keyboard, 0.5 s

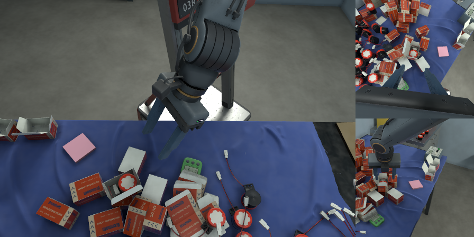R -24 528 278, -36 91 -21, -54 -2 84, 68. Camera 742, 5 83 55, 100 -6 0

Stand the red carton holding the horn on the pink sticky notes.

> a19 f31 s12 e3 l2
